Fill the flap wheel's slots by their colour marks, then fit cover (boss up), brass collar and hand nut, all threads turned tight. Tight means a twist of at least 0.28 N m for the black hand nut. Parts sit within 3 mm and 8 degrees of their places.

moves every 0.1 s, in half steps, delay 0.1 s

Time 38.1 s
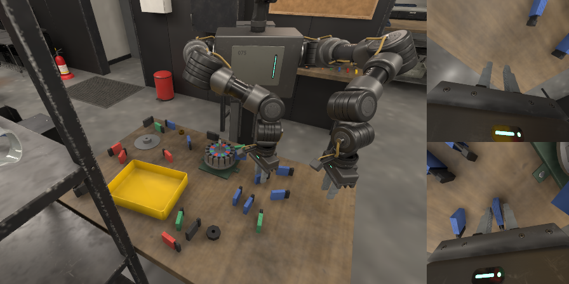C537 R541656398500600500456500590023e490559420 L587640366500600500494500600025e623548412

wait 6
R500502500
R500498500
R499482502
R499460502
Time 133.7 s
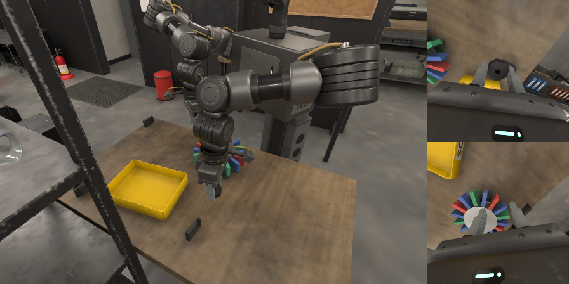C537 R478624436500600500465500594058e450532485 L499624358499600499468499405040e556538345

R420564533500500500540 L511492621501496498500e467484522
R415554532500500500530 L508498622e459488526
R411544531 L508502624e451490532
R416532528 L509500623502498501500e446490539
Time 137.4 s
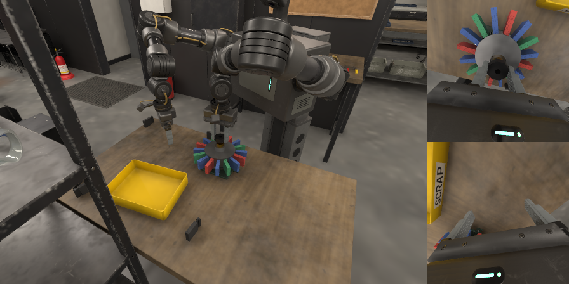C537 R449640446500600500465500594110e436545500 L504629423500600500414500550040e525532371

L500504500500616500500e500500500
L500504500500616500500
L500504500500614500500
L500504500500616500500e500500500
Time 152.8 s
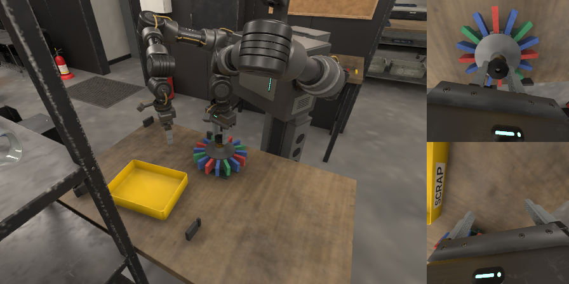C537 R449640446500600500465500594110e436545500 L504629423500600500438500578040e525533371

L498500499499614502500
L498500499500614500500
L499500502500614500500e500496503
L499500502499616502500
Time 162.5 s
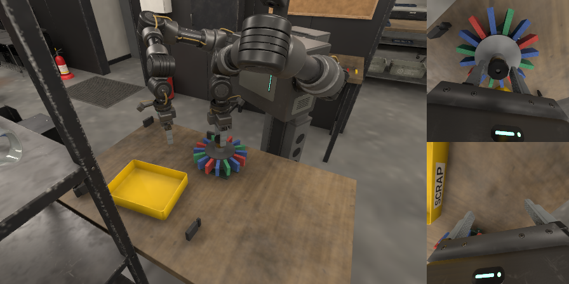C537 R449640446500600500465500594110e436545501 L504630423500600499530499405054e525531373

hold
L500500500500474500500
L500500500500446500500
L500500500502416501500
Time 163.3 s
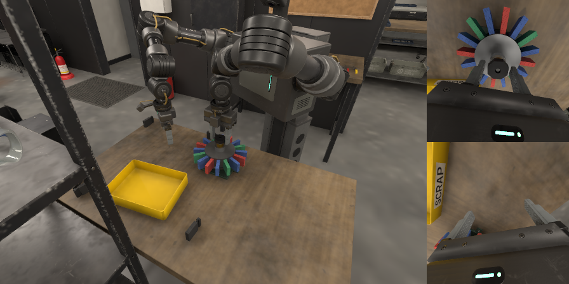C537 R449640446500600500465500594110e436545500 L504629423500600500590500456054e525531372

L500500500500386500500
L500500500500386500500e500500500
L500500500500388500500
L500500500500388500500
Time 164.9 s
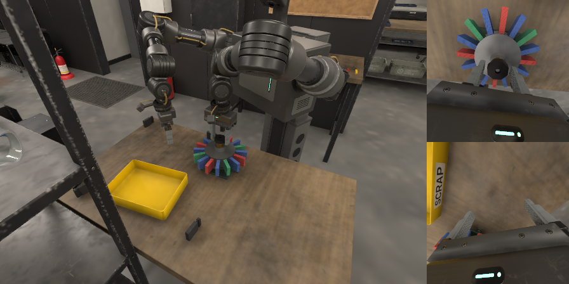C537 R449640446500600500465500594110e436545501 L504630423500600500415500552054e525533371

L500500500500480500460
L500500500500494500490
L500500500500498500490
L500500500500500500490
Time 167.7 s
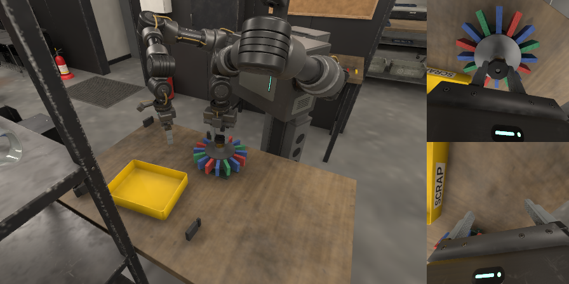C537 R449640446500600500465500594110e436545501 L504630422500600500594500465040e525532372

L500500500500530500500
L500500500500522500500
L500500500500514500500
L500500500500510500500
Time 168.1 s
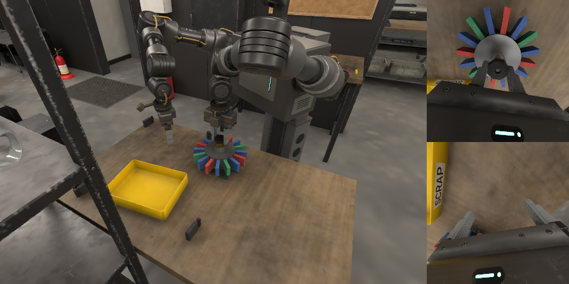C537 R449640446500600500465500594110e436545501 L504630422500600500585500448040e525532372

hold
hold
L500500500500506500514
hold
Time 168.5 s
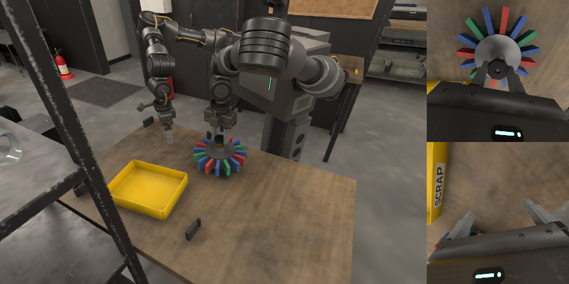C537 R449640446500600500465500594110e436545500 L504630422500600500584500446040e525532372

hold
hold
hold
hold
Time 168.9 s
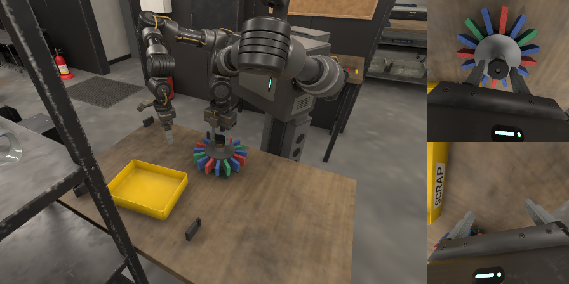C537 R449640446500600500465500594110e436545501 L504630422500600500583500444054e525532372

L502496501
L502480501
L500458500500498500540
L502434501500486500540
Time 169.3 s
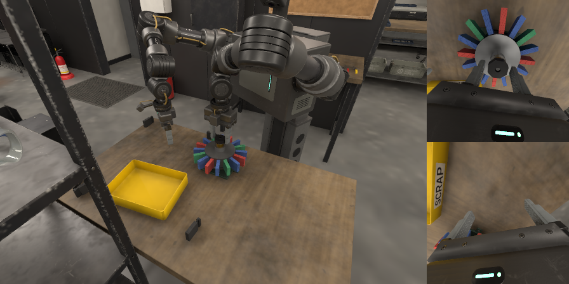C537 R449640446500600500465500594110e436545501 L504627423500600500583500444054e525531372

L504416501500472500540e544438502
L516412503500462500540e552434503
L525422504500462500536e551442500
L535452505500470500500
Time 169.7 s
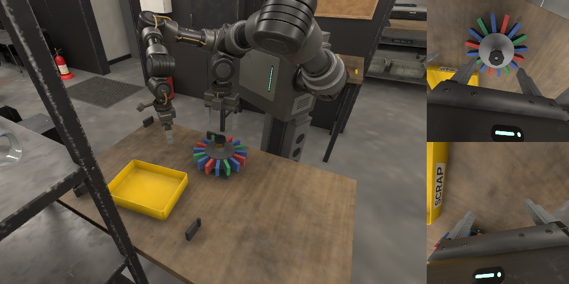C537 R449640446501600500465500594110e436545500 L506611423500600500592500461095e533520372

L535482505500480500500
L524500502501488498500
hold
hold
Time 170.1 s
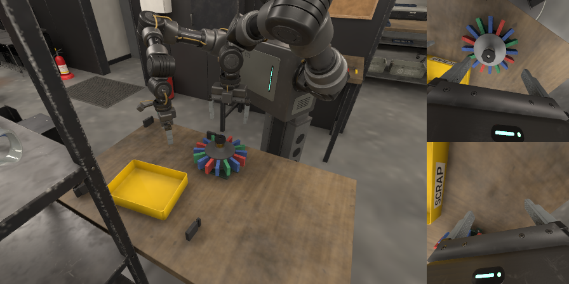C537 R449640446500600500465500594110e436545500 L512607423500600500596500474110e539515372

hold
hold
hold
hold
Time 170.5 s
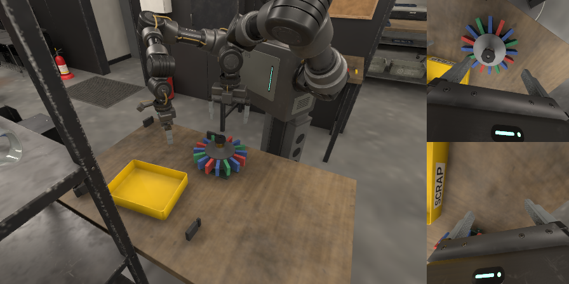C537 R449640446500600500465500594110e436545500 L512607423500600500596500474110e539515371

hold
hold
hold
hold
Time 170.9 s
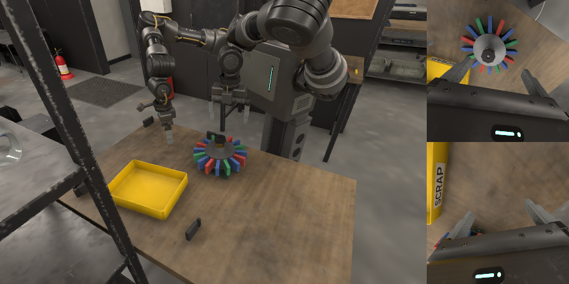C537 R449640446500600500465500594110e436545500 L512607423500600500596500474110e539515371

done
